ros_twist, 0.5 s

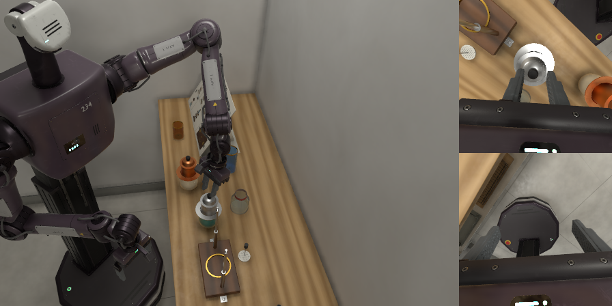R 365 -91 101, 0 0 -100, 0 -100 0, 110. L 428 234 196, -4 -21 -98, -98 21 -1, 34. Base. Camera 868 -423 1211, -34 61 -72, 84 55 6

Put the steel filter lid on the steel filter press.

right_twist: {linear: {x: -0.001, y: 0.000, z: 0.000}, angular: {x: 0.00, y: 0.00, z: 0.00}}
right_gripper: {position: 0.110}
left_twist: {linear: {x: -0.124, y: -0.006, z: 0.094}, angular: {x: -0.01, y: 0.01, z: 0.00}}
left_gripper: {position: 0.070}
cmd_vel: {linear: {x: 0.000, y: 0.000}, angular: {z: 0.000}}
